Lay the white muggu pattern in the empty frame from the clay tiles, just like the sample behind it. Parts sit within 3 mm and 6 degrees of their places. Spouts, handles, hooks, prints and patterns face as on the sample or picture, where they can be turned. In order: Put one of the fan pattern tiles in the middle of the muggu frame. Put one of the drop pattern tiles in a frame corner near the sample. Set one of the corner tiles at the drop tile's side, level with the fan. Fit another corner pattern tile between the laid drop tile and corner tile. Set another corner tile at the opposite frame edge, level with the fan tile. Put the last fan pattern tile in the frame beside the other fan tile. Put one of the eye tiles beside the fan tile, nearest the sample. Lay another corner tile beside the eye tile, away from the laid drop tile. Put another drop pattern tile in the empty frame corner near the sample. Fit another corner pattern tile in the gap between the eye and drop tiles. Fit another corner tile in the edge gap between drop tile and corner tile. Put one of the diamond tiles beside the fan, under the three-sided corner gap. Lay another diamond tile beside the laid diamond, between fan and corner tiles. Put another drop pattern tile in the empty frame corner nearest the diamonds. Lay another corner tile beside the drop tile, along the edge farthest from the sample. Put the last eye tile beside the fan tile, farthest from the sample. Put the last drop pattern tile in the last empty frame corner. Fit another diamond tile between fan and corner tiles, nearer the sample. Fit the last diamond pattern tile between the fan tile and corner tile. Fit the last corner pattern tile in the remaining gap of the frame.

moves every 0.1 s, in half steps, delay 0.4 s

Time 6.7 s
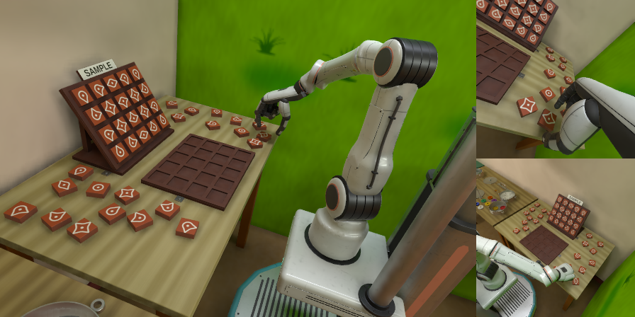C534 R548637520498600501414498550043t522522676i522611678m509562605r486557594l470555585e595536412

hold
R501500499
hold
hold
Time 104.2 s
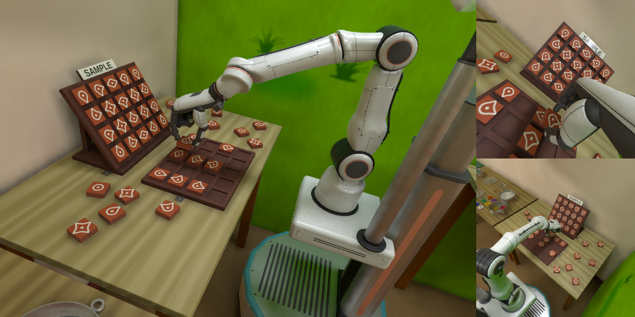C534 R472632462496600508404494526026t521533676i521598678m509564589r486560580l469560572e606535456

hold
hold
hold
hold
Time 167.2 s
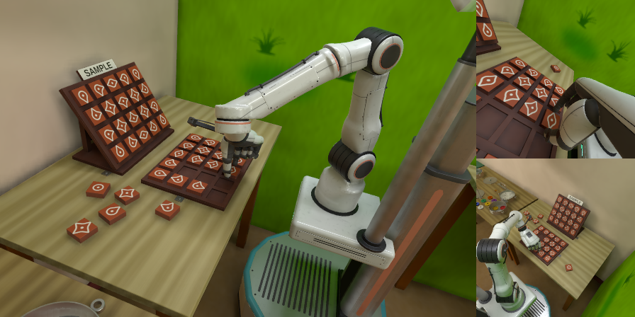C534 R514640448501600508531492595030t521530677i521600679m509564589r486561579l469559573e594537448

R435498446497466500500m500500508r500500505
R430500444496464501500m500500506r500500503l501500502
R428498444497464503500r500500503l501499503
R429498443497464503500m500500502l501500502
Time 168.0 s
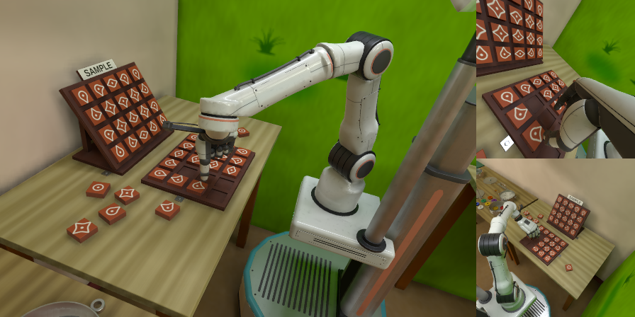C534 R492634430500600507494493600037t521526677i521606678m509562604r486558592l470555583e586540442

R428498444497464503500l501500501
R429498443497464503500
R429498443496462501500
R429498443496462501500
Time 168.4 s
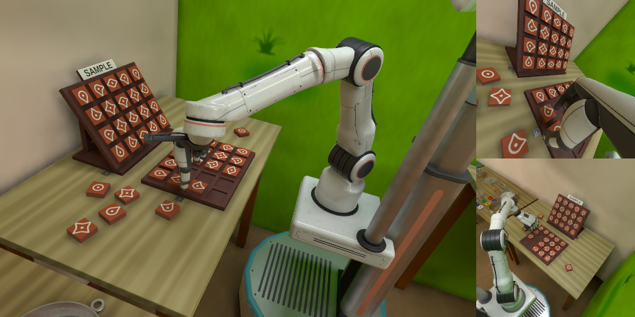C534 R476634417499600505467495594037t521526677i521606678m509562606r486557593l469556584e579543437

R428496444497462503500
R429496443497464503500
R433508447496466501500
R440528452496468501500
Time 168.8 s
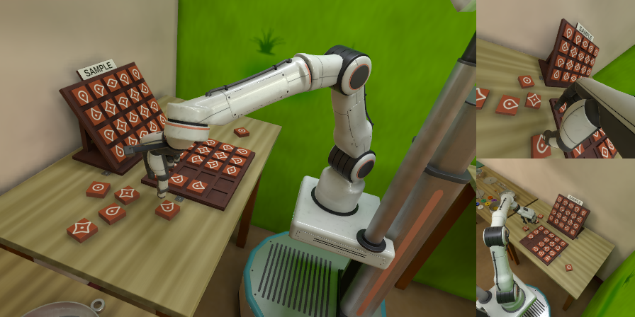C534 R461634404499600504443497582037t521526677i521606678m509562606r486557594l470556585e572548432

R455536465497476503500
R474526480497486503500
R488510492496494504500
hold
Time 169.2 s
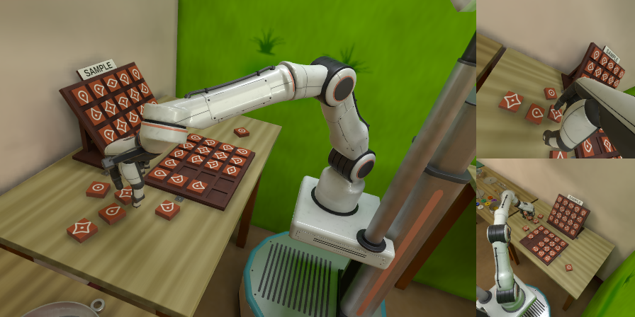C534 R446636392500600503424498565037t521526677i521606678m509562606r486557594l470556585e564555427

R501498501
hold
hold
hold
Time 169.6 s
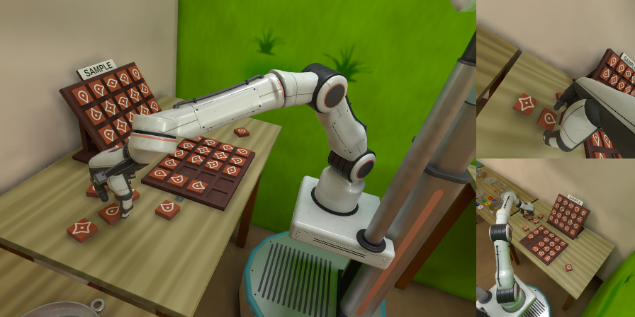C534 R441641388499600501418498557037t521526677i521606678m509562606r486557594l470556585e559559425

R500504503
R491514505500504503500
R490522507
R496524504
R501516501500502500500
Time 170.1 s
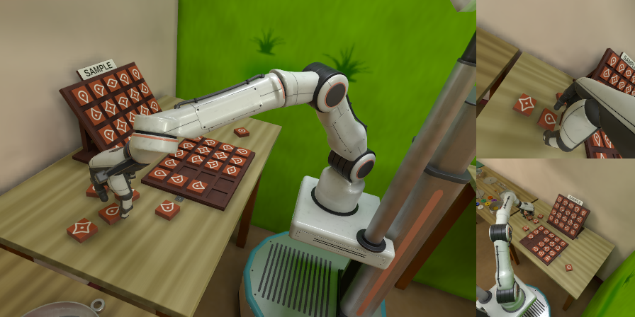C534 R441641388498600501418498557037t521526677i521606678m509562606r486557594l470556585e560558425

R503506500
hold
hold
hold
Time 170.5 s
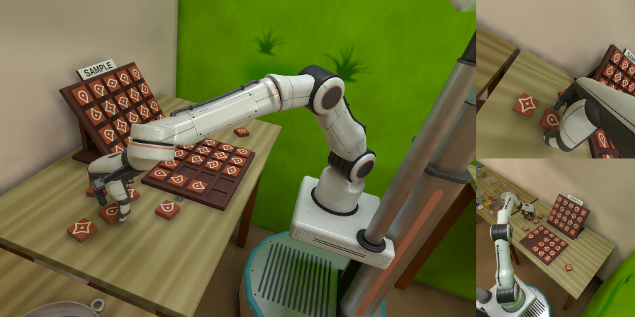C534 R439646389498600501419498559037t521526677i521606678m509562606r486557594l470556585e558560425

hold
R501496501500498500500t500507500i500495500
Rt500513500i500489500
R501496501500498500500t500513500i500488500
R503498500500496500500t500500499i500488500
Rt501504499i501496499m500500499l500500499
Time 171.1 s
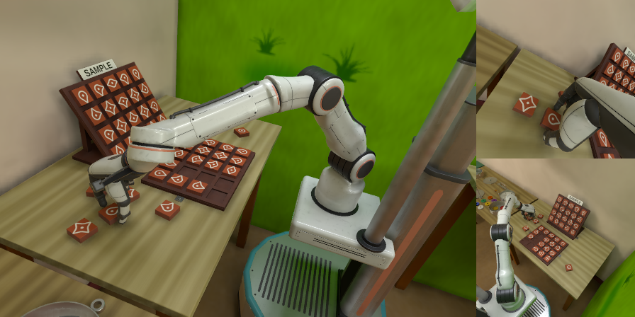C534 R439646389498600501419498559036t521527677i521606678m509562606r486557594l470556585e558561425

R503498503499498501500t501510497i502492497m500500496r500501496l500500497
R501498501499498501500t501517497i502491497m500499495r500500496l501500496
R501494501500498500500m500500495r500500496l501501496
R503472500500498500500i501488498m500500495r500500496l501501496
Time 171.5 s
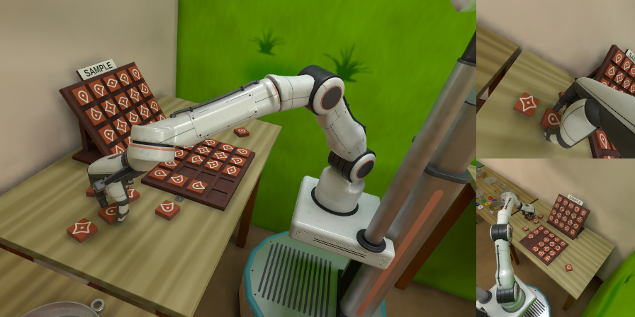C534 R439646389498600501418498557027t521532677i521598679m509562606r486557594l470556585e558560425

R507450502t501513497m500500496r500500496l501501496
R518440508501492501500m500500496r500501496
R532448514503482500500m500500496r500501496l500501497
R549458521501466499500
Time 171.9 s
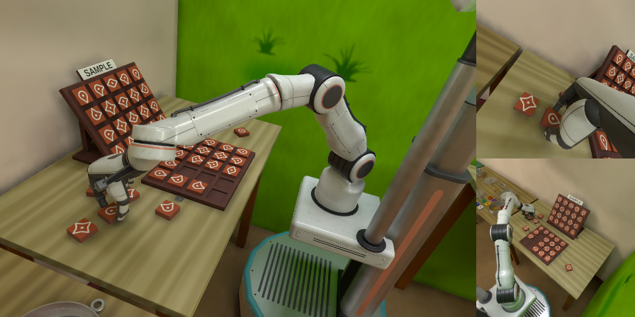C534 R439646389498600501417498556025t522535677i522600678m509562600r486557589l470556580e558560425

R562470527500454500500t500512498i501487497m500500496r499501496l500501497
R568484530501448501500m500500496l500501497
R568494530501448501500
R567500529500448500500t501513497m500502498r500502498l500501498
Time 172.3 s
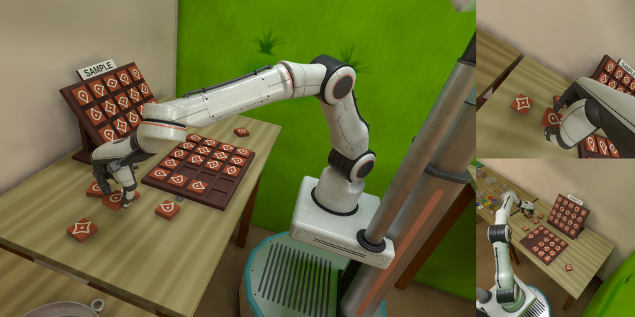C534 R443635391497600502412497547024t522535676i522600678m509562595r487558584l470557576e564554429

R567498529500448500500
R561496525500452500500
R554498524500456500500
R550498522500460500500
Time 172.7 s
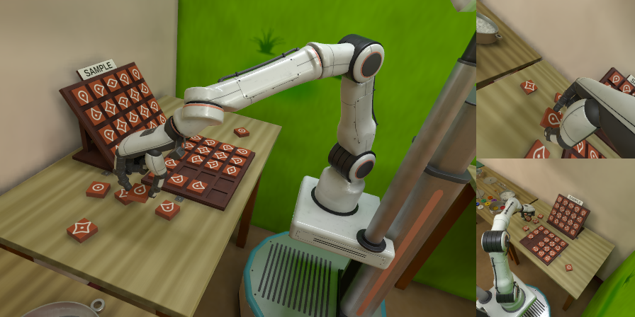C534 R457632396496600502401495510025t521534677i521599678m509562590r486558581l469559573e581542440

R547498522499462499500
R546498521499464499500
R544498522500464500500
R546498521500464500500
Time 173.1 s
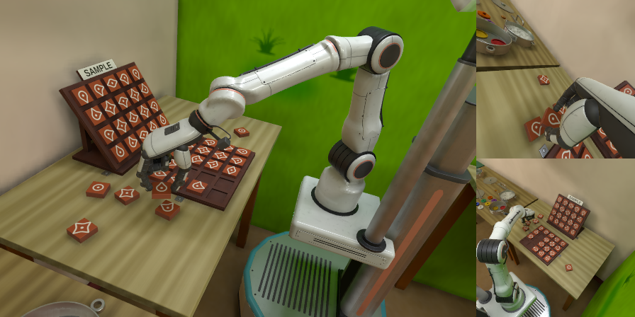C534 R469632402494600501403494475026t521535677i521599678m509564590r486560580l469559572e595537449

R544498519499462499500
R547498519499460499500
R551498524499458499500
R557498527500454500500
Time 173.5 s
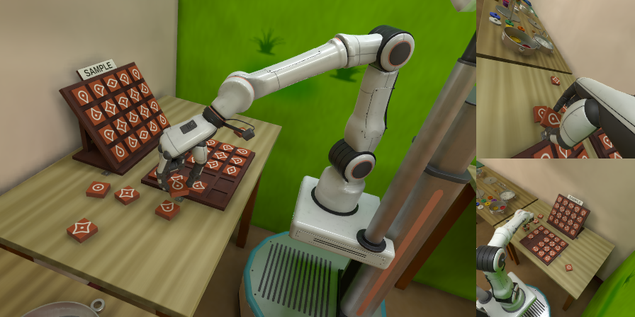C534 R479632406492600501414494450026t521535676i521599678m509564590r486560580l469559572e603536453

R560498527500450500500
R562504527499448499500
R557526524499452499500
R546540521499462499500
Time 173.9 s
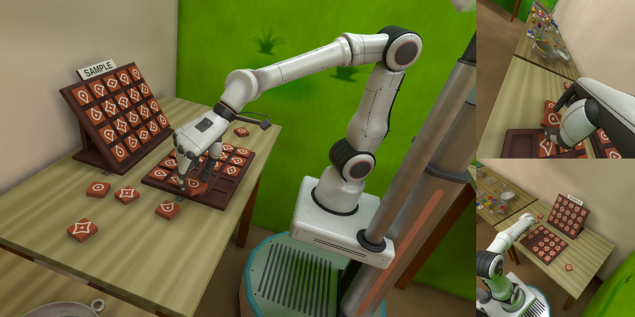C534 R490632411492600499433493427026t521535676i521599678m509564590r486560580l469559572e609535455

R531534513499476496500
R515520508499486496500
hold
hold
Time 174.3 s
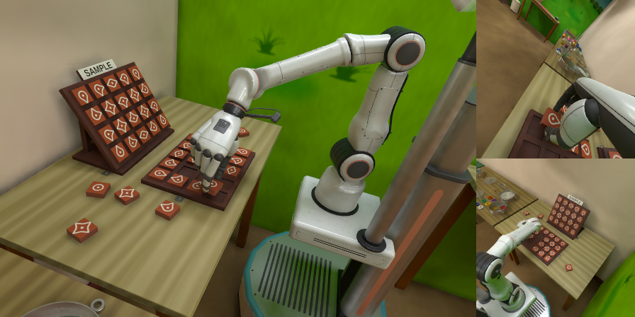C534 R502636416490599496463492407026t521535676i521599678m509564590r486560580l469559572e612535456

hold
hold
hold
hold
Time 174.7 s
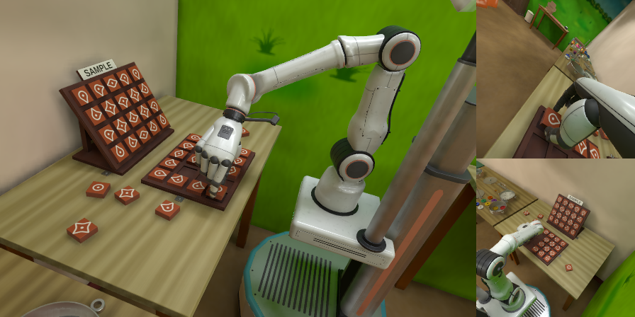C534 R505639417492599494471492405026t521535676i521599678m509564590r486560580l469559572e609535456

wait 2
R503508503500504500500
R505516506501508501500
R505514506
R504506504
R500504500503500492500
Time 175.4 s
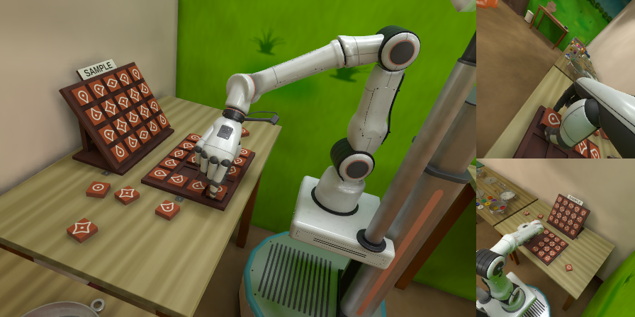C534 R505639417492600494471492405026t521535676i521599678m509564590r486560580l469559572e609535456

R496504498506500486500
R496504498505500487500
R499500501502500496500
hold
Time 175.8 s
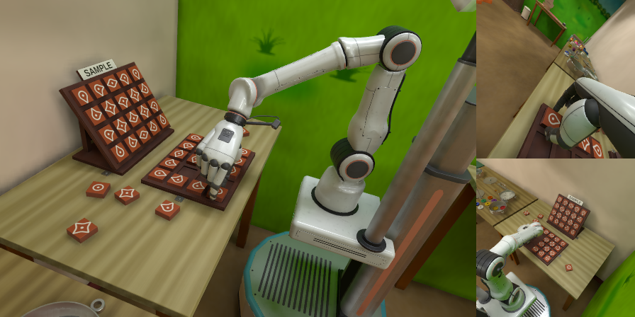C534 R505642418492600495468493406026t521535676i521599678m509564590r486560580l469559572e609535456

hold
hold
R501500501t500506499i501494499
R501500501499500499500t499500500i500499500
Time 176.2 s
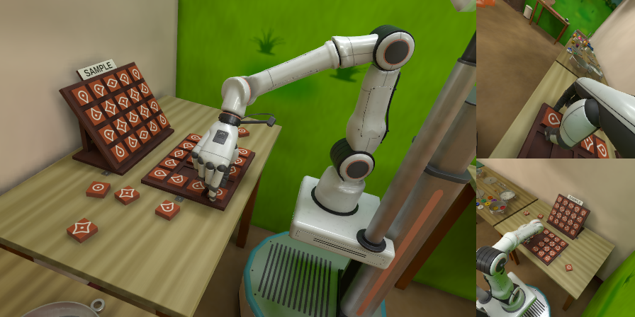C534 R505643418499600498468498405026t522535676i521599678m509564590r486560580l469559572e605535455

Rt500499500i500501500
R501498501t500498500i500501500
R501484501t500497500i500501500
R501462501t500497500i500502500
R490452495500500503500t500494500i500504500m500499506r500500504l501498504
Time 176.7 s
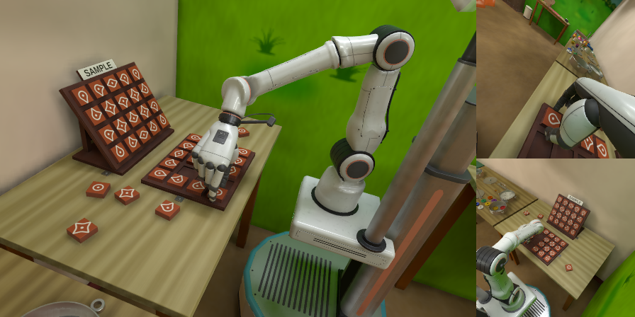C534 R505643418500600498467498405027t521534676i521601678m509564590r486560580l469559572e605535455

R468460483501502501500m500499508r500498505l500498505
R442476469500504500500m500500508r500496507l501498509
R420490457500504500500m500500508r500498508l501498506
R409498450500506500500m499499507l500500504
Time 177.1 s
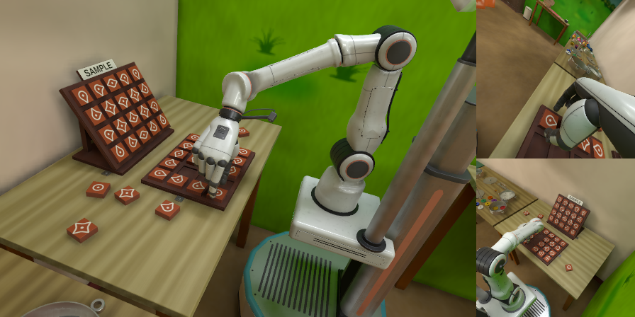C534 R505638418499600498467498405031t521531676i521603678m509564590r486560580l469559572e606535456

R405500446499508501500m499499506r499501505l500500502
R406498448497508503500m500500502r500500503l500500503
R403498447497506503500m500500502r500500503
R403498447498506504500
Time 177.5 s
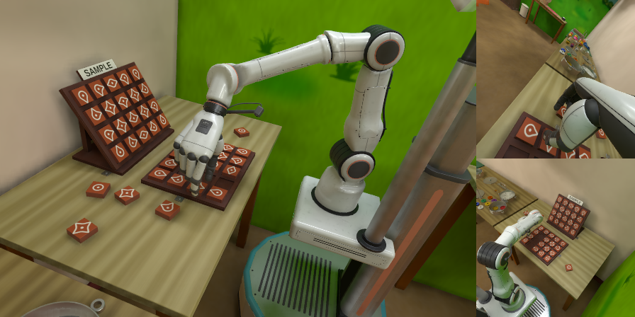C534 R491634410499600499465499406036t521527676i521606678m509563601r486557589l470556581e598536455

R405500449498508504500
R406498448498508504500
R407498449498508504500
R405496446498506504500
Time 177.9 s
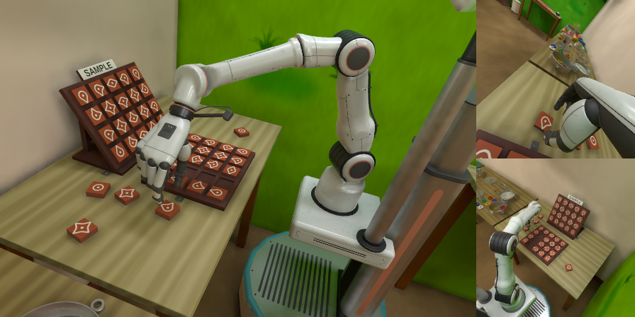C534 R470634398501600499461499408036t521527676i521606678m509562605r486557593l469556584e579541450

R406496448498506504500
R412508451498506504500
R420528457498506504500
R438536467498506504500
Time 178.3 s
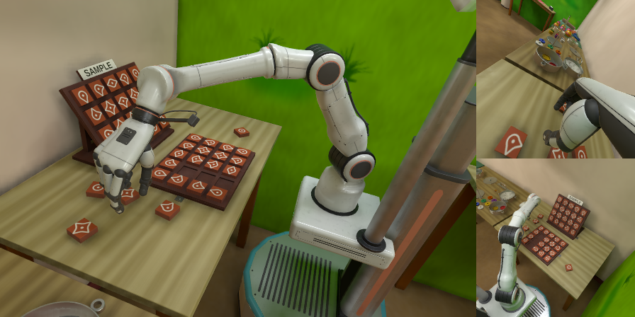C534 R450634387501600499456499410036t521527676i521606678m509562605r486557594l469556584e561552445

R466526480
R486510491
R496502498
hold
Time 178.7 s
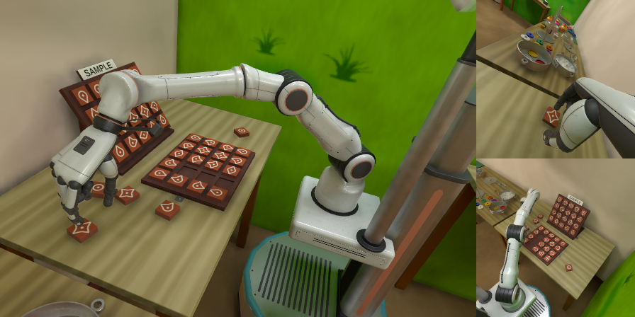C534 R431638377501600499452500412036t521527676i521606678m509562605r486557594l469556584e544569438

hold
hold
hold
R503498500
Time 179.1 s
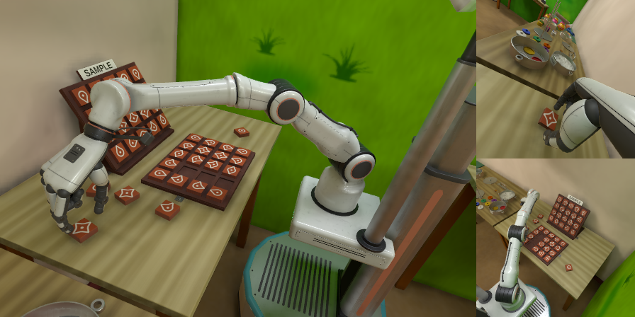C534 R428641374499600499451498413036t521527676i521606678m509562605r486557594l469556584e540575436

R499504493500498500500
R494514487497496500500
R496522490
R500522497
R503510500
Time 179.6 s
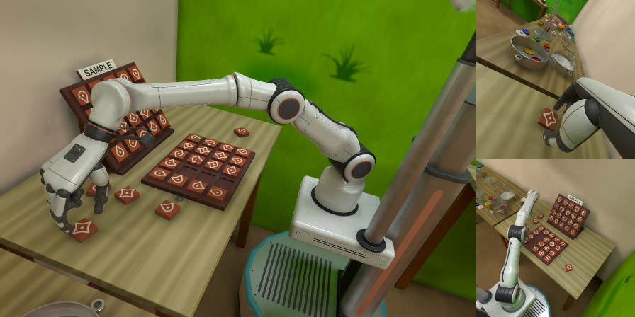C534 R428641374499600498451498413036t521527676i521606678m509562605r486557594l469556584e540575436

hold
hold
hold
hold
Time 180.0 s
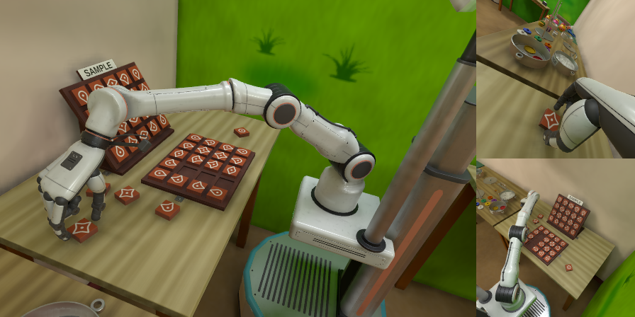C534 R427645372499600497453497412036t521527676i521606678m509562605r486557594l469556584e538578435

Rt500506500i500494500
R501498501500502500500t500511500i500488500
R501498501500504500500t500512500i500487500
Rt500501500i500487500
R504498502501502501500t501502499i501495498m500500499r500500499
Rt501508498i501492497m500500496r500500496l501500497
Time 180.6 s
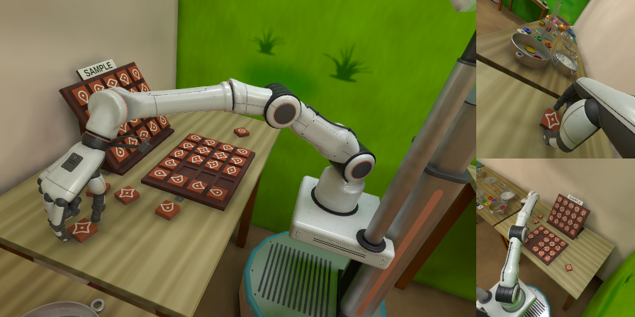C534 R427646372499600497453497412034t521528676i521605678m509562605r486557594l469556584e538578435

R503498500500504500500t501516497i502491497m500499495l501501496
R501494501t501515497m500500495r500500496
R501472501i501489498m500500495r500500496l501501496
R504448504500502500500i501488497m500500496r500500496
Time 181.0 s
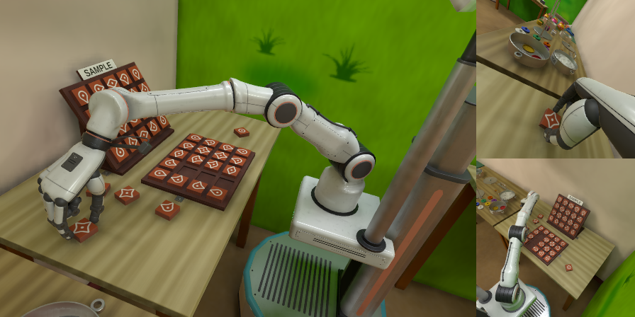C534 R427646372499600498451497413027t521531677i521597679m509562605r486557594l469556584e539577435

R519438521500508500500i501487497m500500496r500501496l501501497
R532446541500514503500m500500496r500501496l500501497
R541460554500522503500
R548474559501530501500m500500496r499501496l500501497
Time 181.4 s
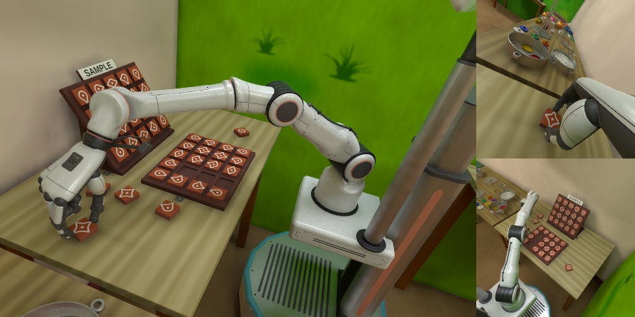C534 R427644372499600498449498414025t521534676i522598678m509562599r486557589l470557580e539576435

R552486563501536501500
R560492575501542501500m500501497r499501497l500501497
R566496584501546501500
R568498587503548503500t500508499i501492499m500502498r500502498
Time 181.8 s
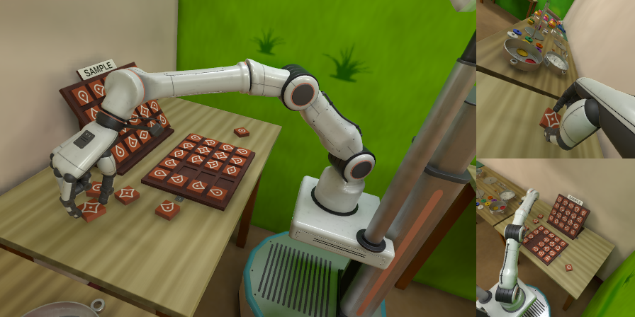C534 R432633380497600497440496420025t521534676i521598678m509562594r486558584l470558576e549563439

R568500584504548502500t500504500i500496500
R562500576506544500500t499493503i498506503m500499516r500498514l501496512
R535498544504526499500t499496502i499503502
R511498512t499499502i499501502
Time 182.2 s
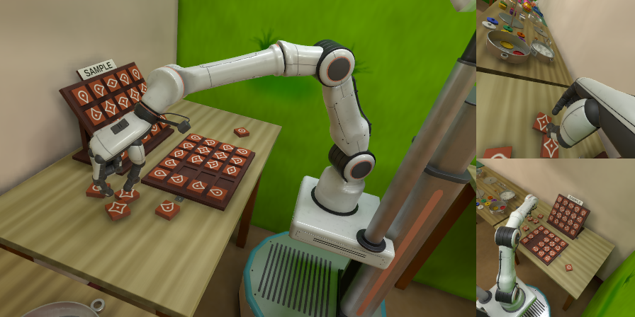C534 R444632396495600498419495442009t522545674i523587676m509563590r486559580l469559573e569546446

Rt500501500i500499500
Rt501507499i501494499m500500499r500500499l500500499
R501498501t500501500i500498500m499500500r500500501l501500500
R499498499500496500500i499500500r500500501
